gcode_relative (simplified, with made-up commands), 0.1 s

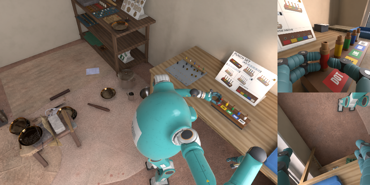R 277 -403 238, 0 0 -100, 0 100 0, 126, tips 0 -75 146, 12 74 147, -12 74 147. L 552 201 74, 91 -39 -14, -40 -92 -2, 11, tips 0 15 130, 12 -13 131, -12 -13 131. Base. Camera -319 -656 1306, 13 65 -75, 98 -19 0

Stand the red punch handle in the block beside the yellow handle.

T2 G91 G1 X0.0 Y0.0 Z0.0 A0.0 B0.0 C0.0 S0.0
T2 M100 (thumb) 0.0 4.9 3.9
T2 M100 (index) 0.0 -2.1 1.3
T2 M100 (middle) 0.0 -5.0 3.0
